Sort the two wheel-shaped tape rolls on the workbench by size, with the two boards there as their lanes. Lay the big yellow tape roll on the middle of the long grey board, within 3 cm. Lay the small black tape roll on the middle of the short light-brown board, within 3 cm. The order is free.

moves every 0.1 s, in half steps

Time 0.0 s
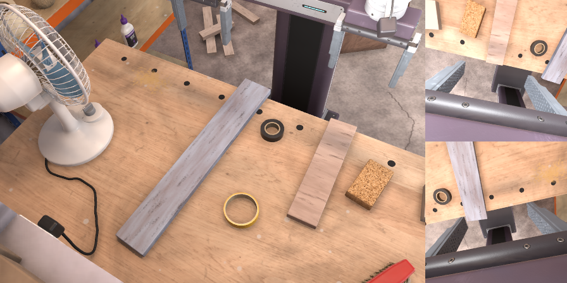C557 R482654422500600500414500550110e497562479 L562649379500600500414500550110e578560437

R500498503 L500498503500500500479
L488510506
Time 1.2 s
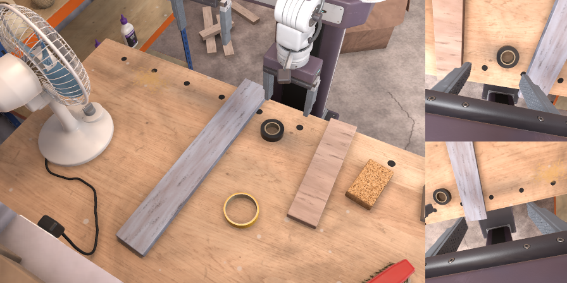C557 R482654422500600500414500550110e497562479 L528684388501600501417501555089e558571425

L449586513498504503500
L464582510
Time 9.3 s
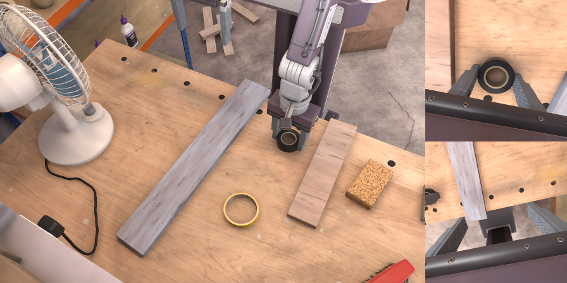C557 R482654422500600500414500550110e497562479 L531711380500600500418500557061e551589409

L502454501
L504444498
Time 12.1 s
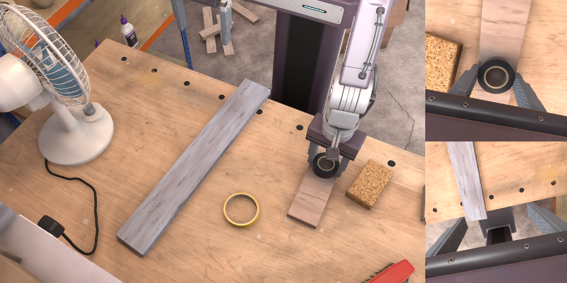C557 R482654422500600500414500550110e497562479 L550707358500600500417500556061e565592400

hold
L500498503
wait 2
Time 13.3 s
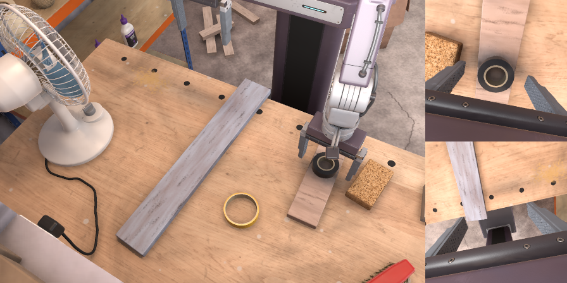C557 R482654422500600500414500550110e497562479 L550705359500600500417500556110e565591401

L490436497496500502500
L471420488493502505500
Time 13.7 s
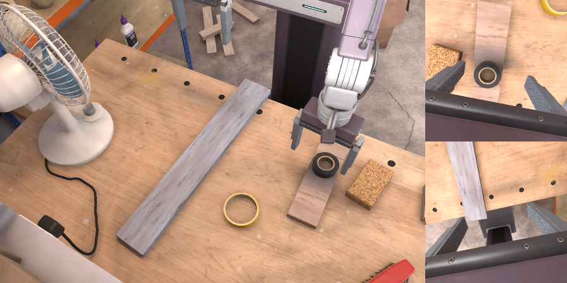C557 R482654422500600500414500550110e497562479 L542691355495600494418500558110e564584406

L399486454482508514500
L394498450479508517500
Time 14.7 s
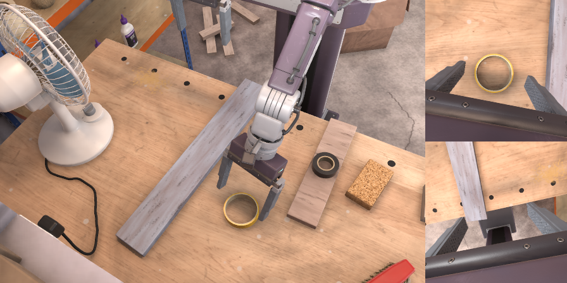C557 R482654422500600500414500550110e497562479 L499700334473591469426500567110e548605402

hold
hold
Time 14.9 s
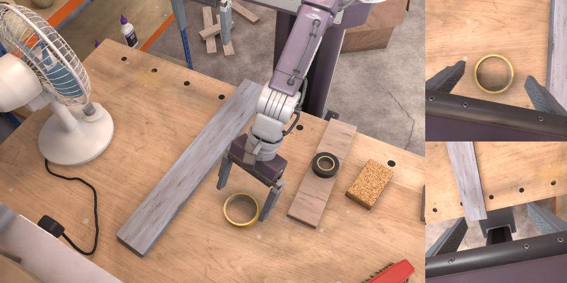C557 R482654422500600500414500550110e497562479 L499700334472591469426500567110e548605402

hold
hold
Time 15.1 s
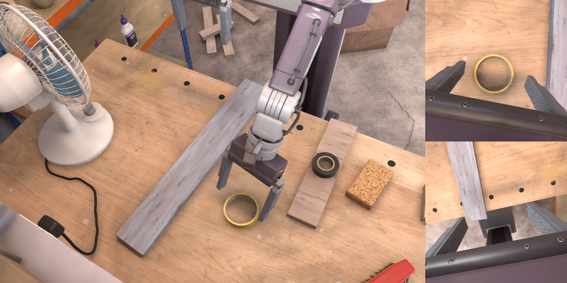C557 R482654422500600500414500550110e497562479 L499700334472591469426500567110e548605402

hold
L502500501
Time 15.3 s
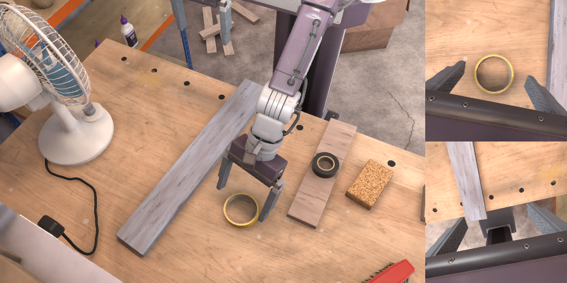C557 R482654422500600500414500550110e497562479 L499700334472591469426500567110e548605402

hold
hold
L502498501
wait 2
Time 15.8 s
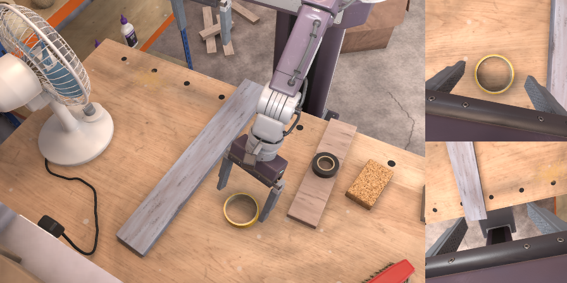C557 R482654422500600500414500550110e497562479 L499700334472591469426500567110e548606402

L502512501
L500528500
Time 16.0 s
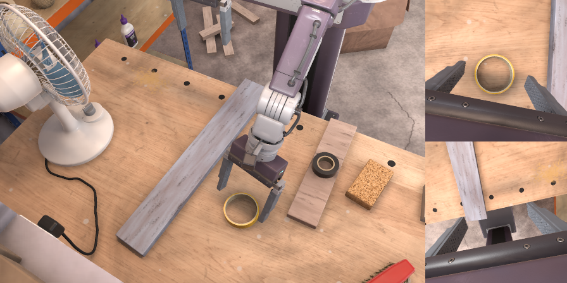C557 R482654422500600500414500550110e497562479 L499701334472591469426500567110e548606401

L497534498
L497532498
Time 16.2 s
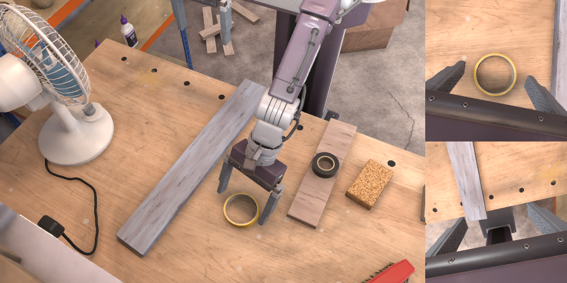C557 R482654422500600500414500550110e497562479 L499705333472591469426500567110e547610401

L497528498
L498522499
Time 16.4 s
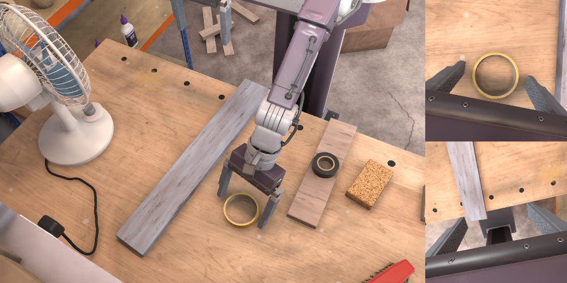C557 R482654422500600500414500550110e497562479 L498709333472591469426500567110e547613400

L499510502
hold
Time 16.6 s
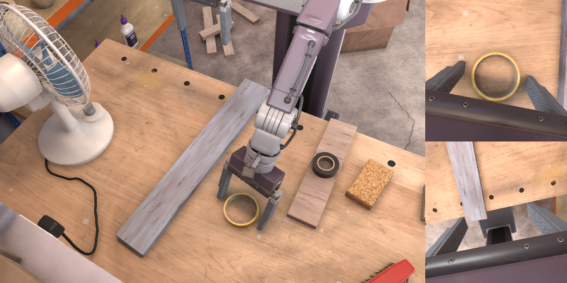C557 R482654422500600500414500550110e497562479 L498710333472591469426500567110e546614400

hold
hold
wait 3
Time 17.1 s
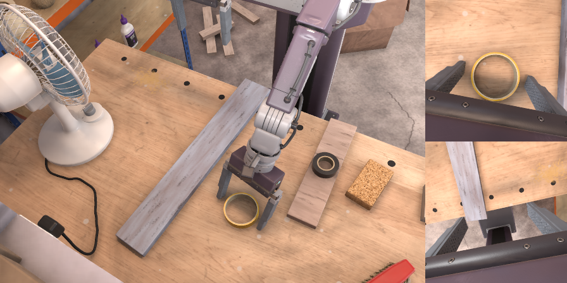C557 R482654422500600500414500550110e497562479 L498710333472591469426500567110e546614400

hold
L500496503500500500460
L500496503500500500460
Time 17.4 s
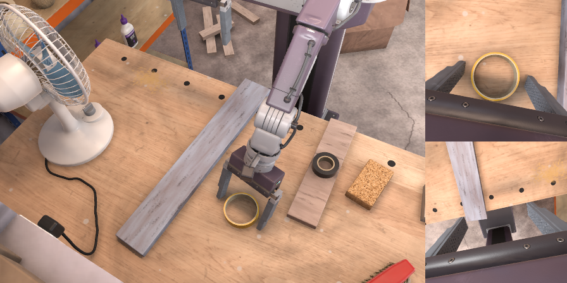C557 R482654422500600500414500550110e497562479 L498710333472591469426500567098e546614400

L500498503500500500460
L502498501500500500460
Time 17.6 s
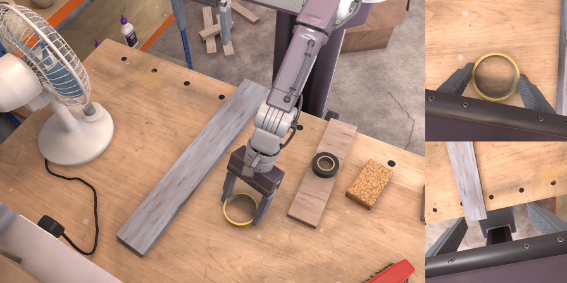C557 R482654422500600500414500550110e497562479 L498710333472591469426500567081e546614400

L502498501500500500490
L502498501500500500490
L500490503500500500490
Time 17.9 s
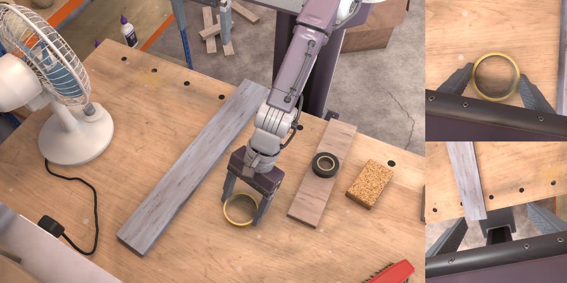C557 R482654422500600500414500550110e497562479 L498710333472591469426500567081e546614400

L500478503
L500460503
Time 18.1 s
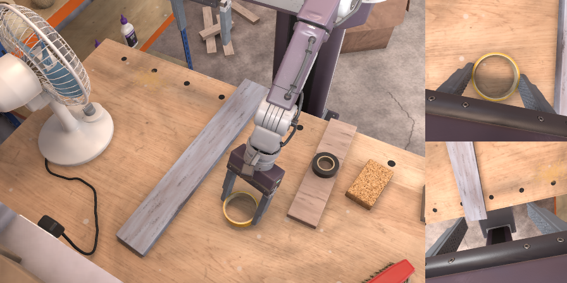C557 R482654422500600500414500550110e497562479 L498707333472591469425500567081e547613400

L501448506
L496442512
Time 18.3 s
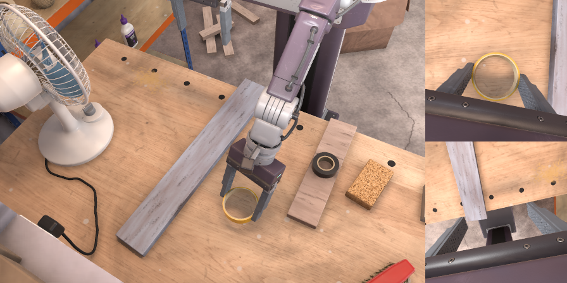C557 R482654422500600500414500550110e497562479 L498701333472591469425500567081e547609401

L490446520
L488462519
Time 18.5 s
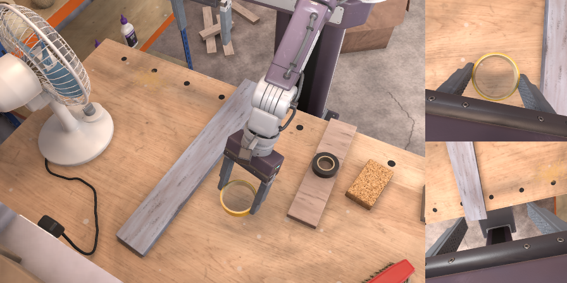C557 R482654422500600500414500550110e497562479 L497696335472591468425500567081e547604403

L493482512
hold
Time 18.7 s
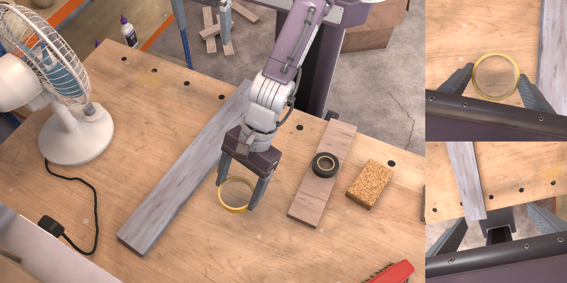C557 R482654422500600500414500550110e497562479 L496695336472591469425500567081e547602404

hold
hold
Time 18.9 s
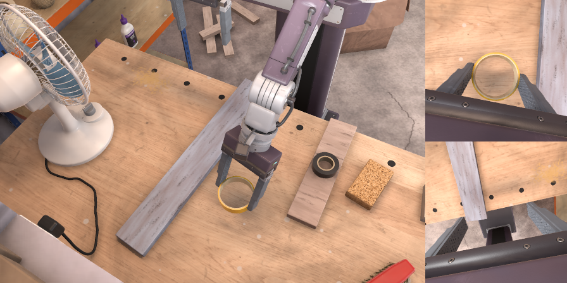C557 R482654422500600500414500550110e497562479 L496695336472591469426500567081e547602404

L488496521499506502500
L473494545499514502500
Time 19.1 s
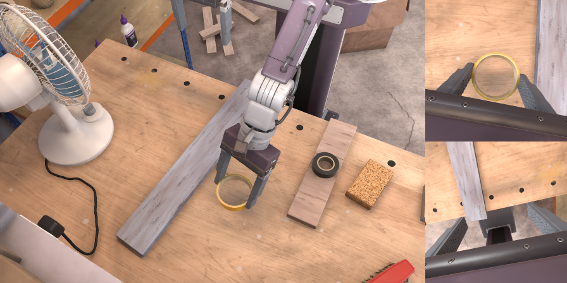C557 R482654422500600500414500550110e497562479 L494695339471591469428500569081e546601404

L460492560500524500500
L457492568501530498500
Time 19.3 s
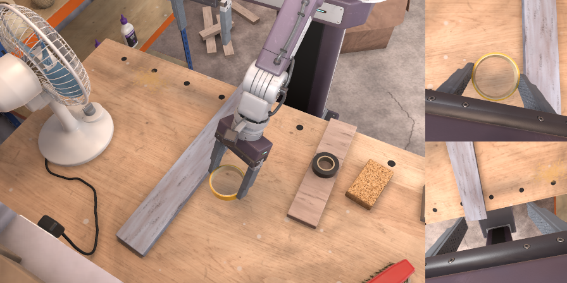C557 R482654422500600500414500550110e497562479 L490694345468591472435500576081e545599407

L456494569500534500500
L457494568500536500500
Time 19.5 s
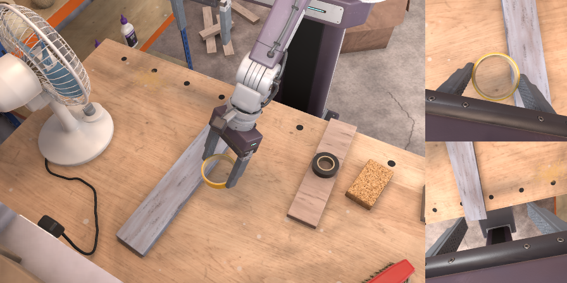C557 R482654422500600500414500550110e497562479 L485694353465591476445501583081e543597409

L457494568502536501500
L456496569502536501500
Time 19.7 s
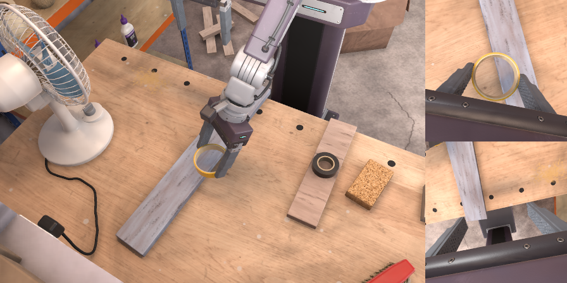C557 R482654422500600500414500550110e497562479 L481694360462591481456500590081e542595411

L457508568502532501500
L461522563502528501500
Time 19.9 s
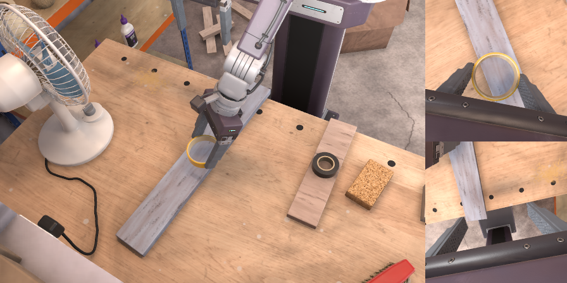C557 R482654422500600500414500550110e497562479 L476695367460591486466500594081e540595413

L474538543500518500500
L488546521500508500500
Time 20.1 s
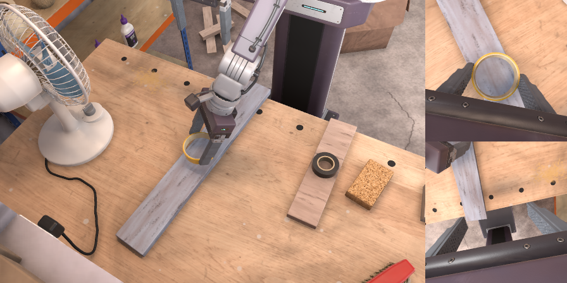C557 R482654422500600500414500550110e497562479 L474700371460591488472500596081e538597414

L497540508
L502528501
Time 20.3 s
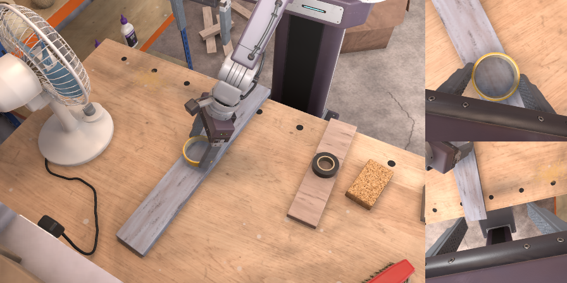C557 R482654422500600500414500550110e497562479 L473704371460591488472500596081e537601413

L502514501
hold
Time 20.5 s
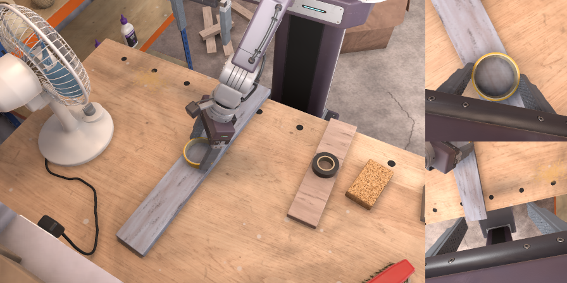C557 R482654422500600500414500550110e497562479 L473705371460591488472500596081e536602413

hold
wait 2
L502498501500500500530
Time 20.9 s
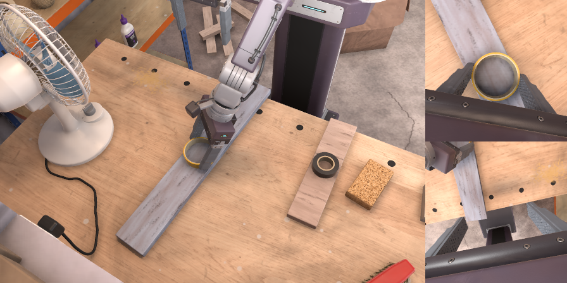C557 R482654422500600500414500550110e497562479 L473705371460591488472500596081e536602413

hold
hold
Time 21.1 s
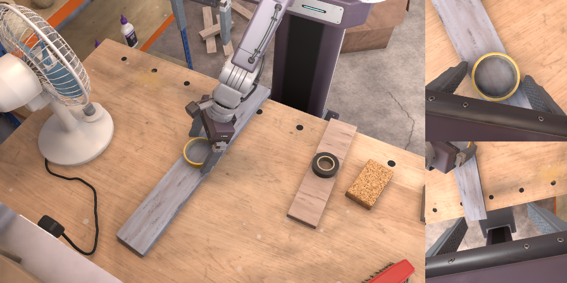C557 R482654422500600500414500550110e497562479 L473705371460591488472500596110e536602413

hold
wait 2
L503488502
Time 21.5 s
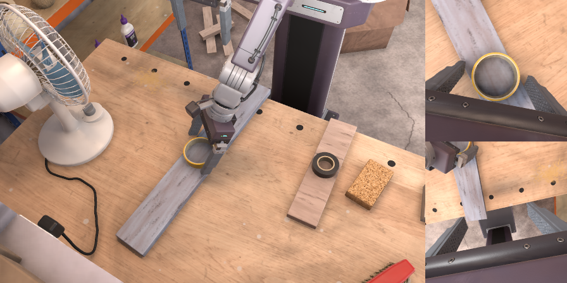C557 R482654422500600500414500550110e497562479 L473705371460591488472500596110e536602413

L506466502
L510442503
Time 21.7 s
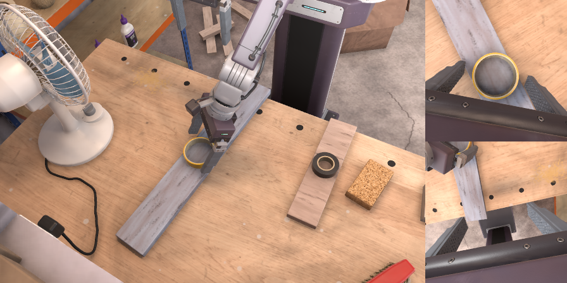C557 R482654422500600500414500550110e497562479 L474702371460591488472500596110e537599413

L513424506
L515414507
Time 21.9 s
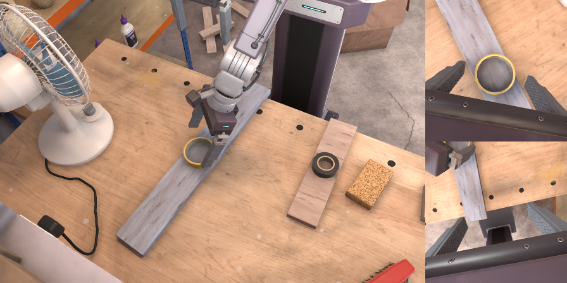C557 R482654422500600500414500550110e497562479 L475694371459591488472500596110e539594415

L515410507
L515418507
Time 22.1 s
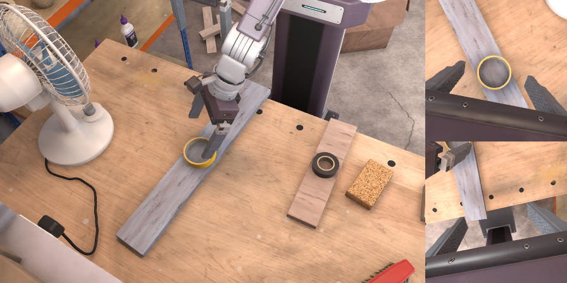C557 R482654422500600500414500550110e497562479 L476685372459591488472500596110e542588418

L512434504
L509456502
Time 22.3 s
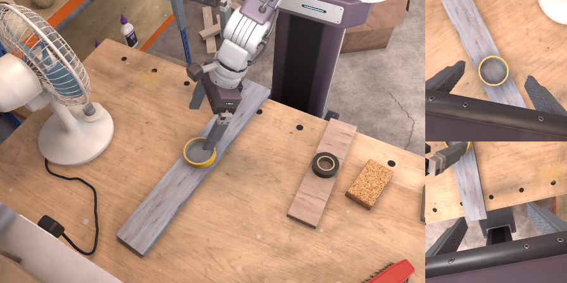C557 R482654422500600500414500550110e497562479 L478678373459591488472500596110e544583419

L504478501
hold
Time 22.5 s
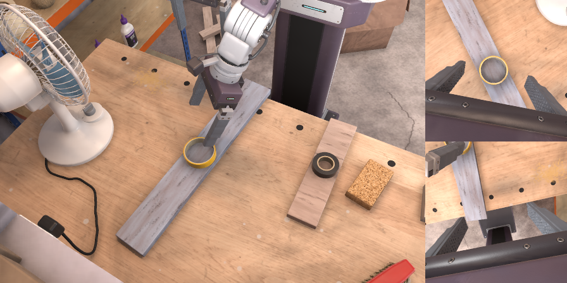C557 R482654422500600500414500550110e497562479 L478675372460591488472500596110e545582420

hold
hold
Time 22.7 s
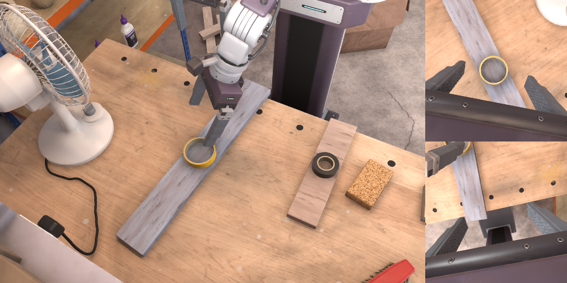C557 R482654422500600500414500550110e497562479 L478675372460591488472500596110e545582420

hold
hold
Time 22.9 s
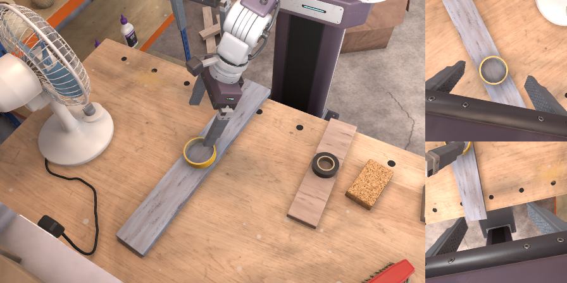C557 R482654422500600500414500550110e497562479 L478675372460591488472500596110e545582420

hold
hold
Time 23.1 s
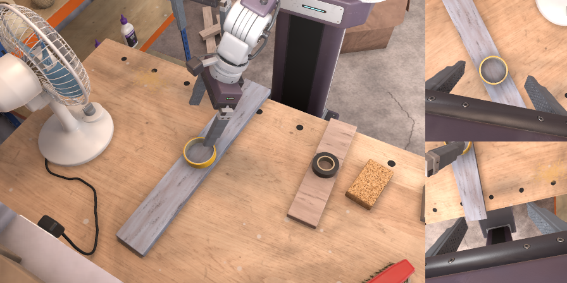C557 R482654422500600500414500550110e497562479 L478675372460591488472500596110e545582420

hold
hold
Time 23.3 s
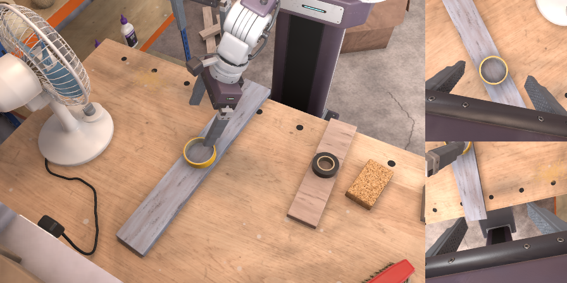C557 R482654422500600500414500550110e497562479 L478675372460591488472500596110e545582420

done
